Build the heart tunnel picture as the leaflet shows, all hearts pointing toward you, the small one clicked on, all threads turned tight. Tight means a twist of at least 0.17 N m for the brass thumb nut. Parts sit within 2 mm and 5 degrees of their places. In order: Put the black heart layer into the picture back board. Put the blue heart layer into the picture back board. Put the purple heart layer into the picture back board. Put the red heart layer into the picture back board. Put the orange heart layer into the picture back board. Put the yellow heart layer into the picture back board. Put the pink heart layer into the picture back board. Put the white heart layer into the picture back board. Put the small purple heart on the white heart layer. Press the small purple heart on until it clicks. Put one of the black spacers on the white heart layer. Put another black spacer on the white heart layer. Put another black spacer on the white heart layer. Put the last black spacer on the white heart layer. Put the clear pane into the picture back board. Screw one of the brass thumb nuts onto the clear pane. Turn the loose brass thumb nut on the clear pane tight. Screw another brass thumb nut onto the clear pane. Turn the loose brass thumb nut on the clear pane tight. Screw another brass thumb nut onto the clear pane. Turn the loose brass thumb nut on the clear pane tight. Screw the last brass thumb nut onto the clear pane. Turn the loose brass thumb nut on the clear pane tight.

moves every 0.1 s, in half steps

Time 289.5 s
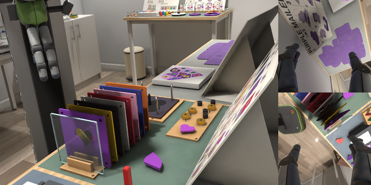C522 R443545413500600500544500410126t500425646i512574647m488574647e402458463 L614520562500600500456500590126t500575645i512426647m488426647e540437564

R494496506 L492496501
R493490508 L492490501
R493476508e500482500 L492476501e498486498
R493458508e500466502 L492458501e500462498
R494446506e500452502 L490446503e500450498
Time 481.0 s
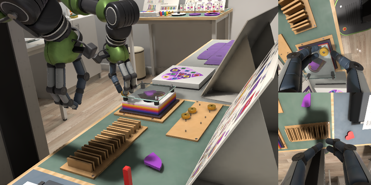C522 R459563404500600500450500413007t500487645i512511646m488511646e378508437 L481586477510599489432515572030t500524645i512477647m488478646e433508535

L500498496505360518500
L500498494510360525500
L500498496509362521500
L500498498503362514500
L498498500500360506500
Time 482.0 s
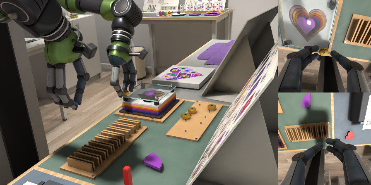C522 R459563404500600500450500413007t500487645i512511646m488511646e378508437 L481586476500600503467502406030t500524645i512477647m488478646e423506541

L502502500498370498500
L502500502498378496500
L500500504498392496500
L500500502498408496500
L500500502498434498500
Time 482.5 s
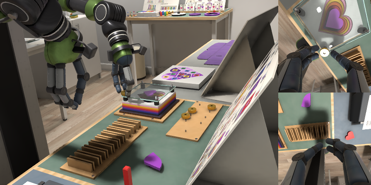C522 R459563404500600500450500413007t500487645i512511646m488511646e378508437 L482586476498600502546503411030t500524645i512477647m488478646e418504550

L500498498498462498500
hold
hold
L498500502
hold
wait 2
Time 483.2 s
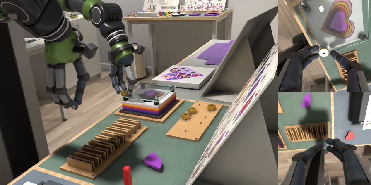C522 R459563404500600500450500413007t500487645i512511646m488511646e378508437 L482586476499600501555502417030t500524645i512477647m488478646e418504551

L498500502t500493500i500508500m500508500
Lt500489500i500512500m500511500
Lt500489500i500511500m500511500
L498500502500504500500t500496499i500503499m500503499
L498500502502520500500t500486493i500511495m500511495
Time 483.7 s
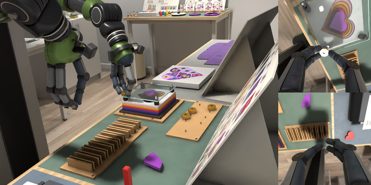C522 R459563404500600500450500413007t500487645i512511646m488511646e378508437 L482586476499600501554502416017t500518646i512484647m488484647e418504551

L498502502502540500500t500476486i500519490m500519490
L496500502502568500500t500474485i500520490m500520490
L496500502500590500500t500473486i500521491m500521491
L496498502498606500500
L498498502498612500500m500519492
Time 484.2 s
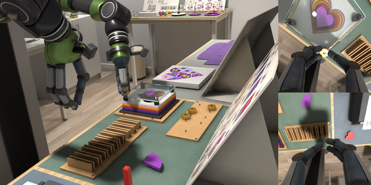C522 R459563404500600500450500413007t500487645i512511646m488511646e378508437 L481587476500600503503503400013t500517644i512486646m488487645e418505547

L498498502498600500500
L498498502498580502500
L498498502498552502500
hold
L500498500
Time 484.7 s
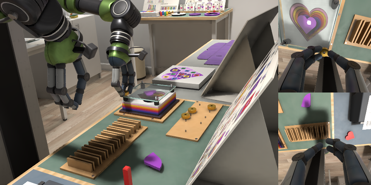C522 R459563404500600500450500413007t500487645i512511646m488511646e378508437 L481587476501600502459502409013t500516644i512485646m488487645e422506542

Li500522490
hold
hold
hold
L500498502500514500500
L500498502500528500500
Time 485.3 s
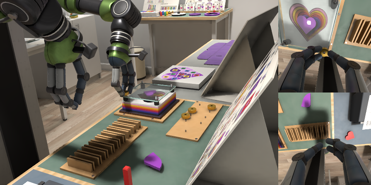C522 R459563404500600500450500413007t500487645i512511646m488511646e378508437 L481587476501600502458502409013t500516644i512485646m488487645e422506542

L498498502500550500500
L498498502500562500500
L498498502500562500500
L500498502500552500500
L500498502500534500500
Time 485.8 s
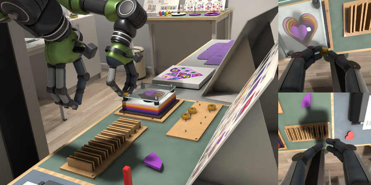C522 R459563404500600500450500413007t500487645i512511646m488511646e378508437 L481587476502600502428503431013t500516644i512485646m488487645e427507538

hold
hold
hold
hold
L498498500500514500500
L498498500500528500500
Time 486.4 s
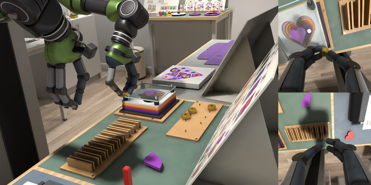C522 R459563404500600500450500413007t500487645i512511646m488511646e378508437 L481587476502600501422503437013t500516644i512485646m488487645e428507537

L498498502500550500500
L500498502500562502500
L500498500500562502500i500523489m500517492
L500498500500552502500
L498498500500534500500
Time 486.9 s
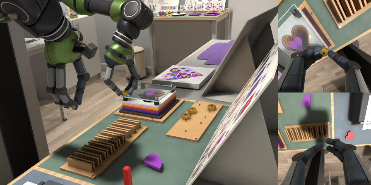C522 R459563404500600500450500413007t500487645i512511646m488511646e378508437 L481587477502600501405502469013t500516644i512485646m488488645e432508534

hold
hold
hold
L498498500500516500500
L498498500500530500500
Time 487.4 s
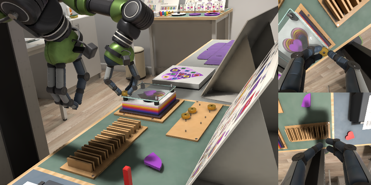C522 R459563404500600500450500413007t500487645i512511646m488511646e378508437 L481587477502600500403502477013t500516644i512485646m488488645e433508534

L500498500500550500500
L500498500500564500500t500475488i500526488m500516493
L498498500498562498500
L498498500496552496500i500528486m500512494
L496498500496532496500m500510495
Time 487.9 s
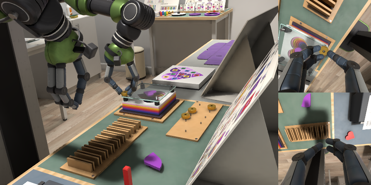C522 R459563404500600500450500413007t500487645i512511646m488511646e379508437 L481587477503600498401503514011t500515643i512482647m488492644e435508532

L496498498498518496500
Li500531485m500509496
hold
L498498498
hold
Lt500488495i500517494m500504498
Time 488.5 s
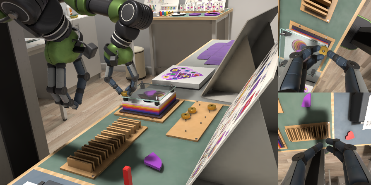C522 R459563404500600500450500413007t500487645i512511646m488511646e378508437 L481587477505600498403505522011t500515643i512480647m488492644e435508532

Lt500499500i500501500m500500499
L498498496502500500500t500501500i500499500m500499500
Lt500502500i500498500m500498500
L498490496500500498500t500503500i500497500m500496500
L498478498492498493500t500505500i500497499m500490500
L512466495490486493500t500507501i500499499m500487501
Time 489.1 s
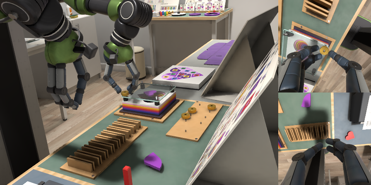C522 R459563404500600500450500413007t500487645i512511646m488511646e378508437 L481585477507600496402507521022t500520644i512476647m488485644e435508532

L535462492494466496500t500504501m500488502
L567466484500438502500t500502501i500501500m500494502
L594480476504408506500m500498501
L610492471503386508500
L618496472502374506500m500501500
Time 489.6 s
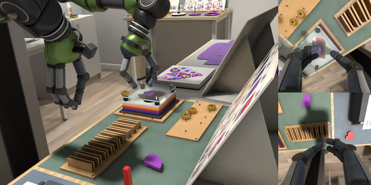C522 R459563404500600500450500413007t500487645i512511646m488511646e378508437 L498580472506600501406505465029t500523645i512477647m488477646e440508528

L618498472500370504500
L616498473500368500500
L612510473498368500500
L608528473498368498500
L598548476498368498500
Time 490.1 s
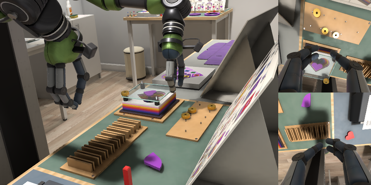C522 R459563404500600500450500413007t500487645i512511646m488511646e378508437 L522583466501600505474505403029t500523645i512477647m488478646e451506522

L581562481498366498500
L559564486498378498500
L535556490498400496500
L514538495498432496500
L502520498498462496500
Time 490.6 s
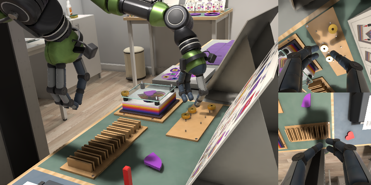C522 R459563404500600500450500413007t500487645i512511646m488511646e378508437 L532594464497600503547504412029t500523645i512477647m488478646e457505519

hold
hold
hold
hold
L498504502
L498512504
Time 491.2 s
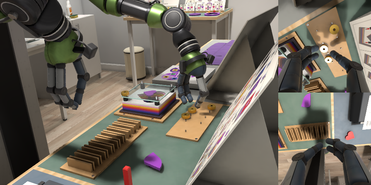C522 R459563404500600500450500413007t500487645i512511646m488511646e378508437 L532595464498600503551504414029t500523645i512477647m488478646e456505519

L498526504502500500500
L498534504
L498528502
L498516502
hold
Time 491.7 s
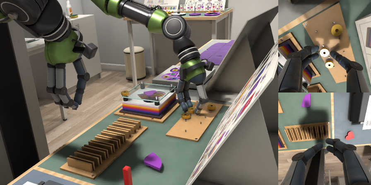C522 R459563404500600500450500413007t500487645i512511646m488511646e378508437 L532600464498600504551504414028t500523645i512477647m488478646e458504517

Lt500501501
hold
hold
Lt500493500i500509500m500508500
Lt500498500i500502500m500501500
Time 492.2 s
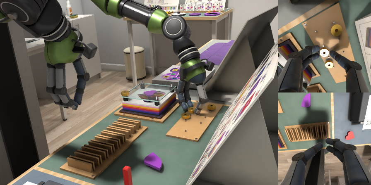C522 R459563404500600500450500413007t500487645i512511646m488511646e378508437 L532600464498600504551504414022t500520646i512481647m488481647e458504517

Lt500494498i500505498m500504499
Lt500490497i500507498m500507498
Lt500489496i500509497m500509497
Lt500491497
L498492500m500507498
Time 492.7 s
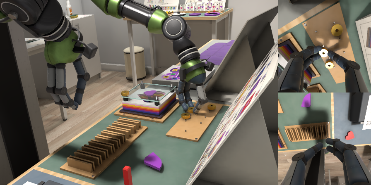C522 R459563404500600500450500413007t500487645i512511646m488511646e378508437 L532600464498600504551504414015t500516644i512484646m488483646e458504517

L498478500
L498460502
L496442506
L489430519500494500500
L477420539500484500500
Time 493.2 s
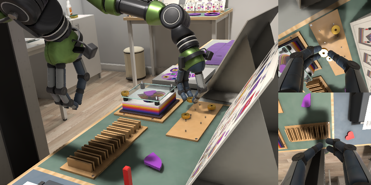C522 R459563404500600500450500413007t500487645i512511646m488511646e378508437 L531591466498600504552504415015t500516644i512484646m488483646e454506520

L464426562500466500500
L453436581500450500500
L448456589500444500500
L448476589502448500500
L459498572502462500500
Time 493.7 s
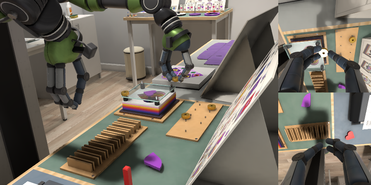C522 R459563404500600500450500413007t500487645i512511646m488511646e378508437 L522580482497600503577504436015t500516644i512484646m488483646e436508531

L473516546
L486520523
L493514508
hold
L498502502
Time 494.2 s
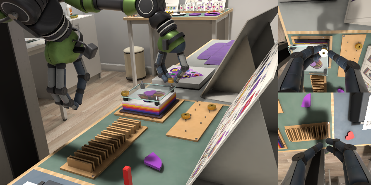C522 R459563404500600500450500413007t500487645i512511646m488511646e378508437 L519583486497600503581504441015t500516644i512484646m488483646e432508533

hold
hold
L500498500t500490497i500508497m500509497
L502500498t500488495i500511496m500511496
L502504498
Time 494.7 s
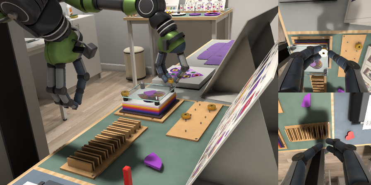C522 R459563404500600500450500413007t500487645i512511646m488511646e378508437 L520583486497600503581504441015t500516644i512484646m488483646e432508533

L500510500t500487495m500511496
L500514502
L498514502500502500500
L498510500500522500500
L498504500500548498500
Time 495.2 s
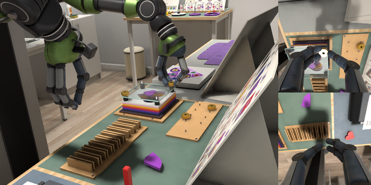C522 R459563404500600500450500413007t500487645i512511646m488511646e378508437 L520586486497600504577505436014t500515644i512484646m488484646e433508533

L498498498498580498500
L498496498498604500500
L498496498498622500500
L496498498496636500500
L496496498496644500500
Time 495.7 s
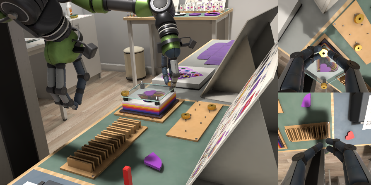C522 R459563404500600500450500413007t500487645i512511646m488511646e378508437 L519586486500600504508504400014t500516644i512485646m488484646e438508530

L494496498496648502500
L494496500498648502500
L494496502498648504500
L494496504500648504500
L494496504502648504500
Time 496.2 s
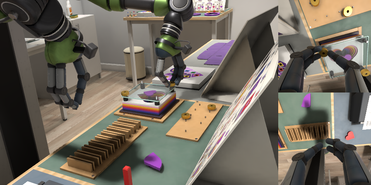C522 R459563404500600500450500413007t500487645i512511646m488511646e378508437 L518586486503600501416503445014t500516644i512485646m488484646e452506525

L494496506502648496500
L493498508501648484500
L493498508501648480500
L493498508503648484500
L498496506508648499500
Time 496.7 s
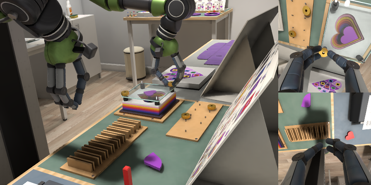C522 R459563404500600500450500413007t500487645i512511646m488511646e378508437 L518586487511599494413513547014t500515644i512484646m488483646e454506522

L502496506515648511500
L506496504519648513500
L506496502516648507500
L504496502508648503500
L502496502504648500500
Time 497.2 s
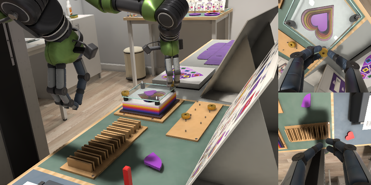C522 R459563404500600500450500413007t500487645i512511646m488511646e378508437 L519586487500600497500503600014t500515644i512484646m488484646e452506519

L502496502502648498500
L502496500502648498500
L502498500500648498500
L502498498500648498500
L502498496500642498500
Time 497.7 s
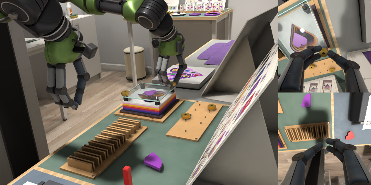C522 R459563404500600500450500413007t500487645i512511646m488511646e378508437 L520586487497600499588503547014t500515644i512484646m488484646e440508528

L500498496498634498500
L500498496498624498500
L500498498498606496500
L498498498496582496500
L498498498496550498500
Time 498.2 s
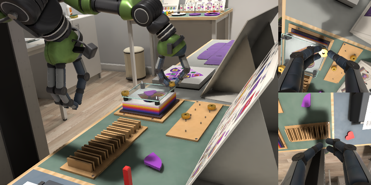C522 R459563404500600500450500413007t500487645i512511646m488511646e378508437 L520586486498600502595502470014t500515644i512484646m488484646e432508533

hold
L500498500
hold
hold
L498498500500496498500t500489496i500510497
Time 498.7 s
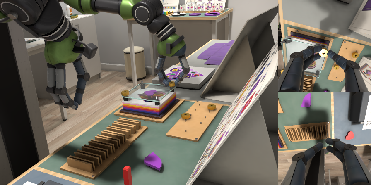C522 R459563404500600500450500413007t500487645i512511646m488511646e378508437 L520586486498600501594502465014t500515644i512484646m488484646e432508533

L496498500500490498500t500495499i500504499m500505499
L496498500500474500500t500501500i500499500m500499500
L498496502500452500500t500501500i500498500m500498500
L498496502500424500500t500502499i500497500m500497500
L498496502500400500500t500503499i500496500m500496500
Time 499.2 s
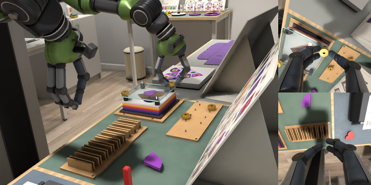C522 R459563404500600500450500413007t500487645i512511646m488511646e378508437 L520586486498600500600502495021t500519645i512482646m488481646e433508533

L500496502500380500500m500497500
L500496504500366500500m500499500
L500496504500356498500t500502500i500498500m500499500
L498496504500352498500t500502501
L498496502502352500500t500502501i500498500m500499500
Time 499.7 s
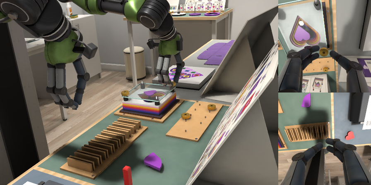C522 R459563404500600500450500413007t500487645i512511646m488511646e378508437 L519585487500600497559502581027t500522645i512478646m488478646e442508527

L496496502502352502500t500502501m500499500
L496498502502352502500
L494498502500352502500
L492498501494352500500
L490498501484352493500
